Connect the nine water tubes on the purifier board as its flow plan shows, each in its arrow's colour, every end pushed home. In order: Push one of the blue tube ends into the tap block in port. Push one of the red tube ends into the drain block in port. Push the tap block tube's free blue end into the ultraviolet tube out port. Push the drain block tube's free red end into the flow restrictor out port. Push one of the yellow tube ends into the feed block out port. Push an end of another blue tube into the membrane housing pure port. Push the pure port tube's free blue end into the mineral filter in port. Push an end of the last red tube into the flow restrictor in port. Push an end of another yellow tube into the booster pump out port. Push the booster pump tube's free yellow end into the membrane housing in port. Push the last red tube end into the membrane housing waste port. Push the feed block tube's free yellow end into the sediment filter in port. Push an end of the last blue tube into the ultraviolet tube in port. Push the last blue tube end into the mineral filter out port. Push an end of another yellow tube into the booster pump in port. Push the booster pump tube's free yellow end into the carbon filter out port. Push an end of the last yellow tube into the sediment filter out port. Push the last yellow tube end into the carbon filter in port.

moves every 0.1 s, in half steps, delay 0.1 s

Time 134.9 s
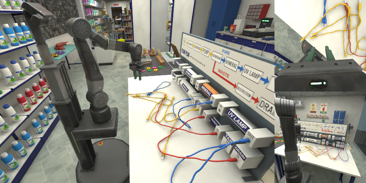C530 R496614487503600505586500450034e424515440

R487520517502442498500
R487520517502442498500
R485520515504442500500
R487520515504442500500
R487520517504442500500
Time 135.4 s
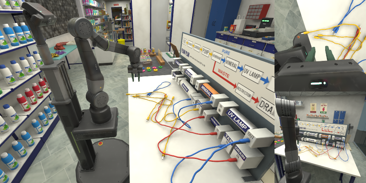C530 R492620492500600509600500503034e427515442

R487520517502442502500
R487520515502442502500
R485520517504442500500
R485520515504442500500
R485520515502442502500
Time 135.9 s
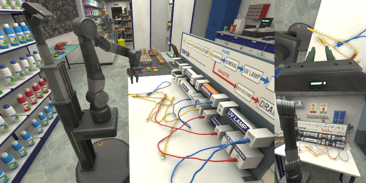C530 R488626497494599509583500556034e431515447

R485522515502444504500
R485522517502444502500
R485522517502444502500
R485522515502444504500
R485522515502446504500
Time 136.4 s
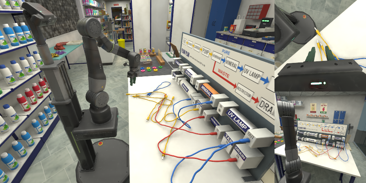C530 R484633502486599505536501593034e436516454

R483524517502448504500
R477532514502452504500
R475538512502460502500
R478534506502476500500
R482528501500492500500
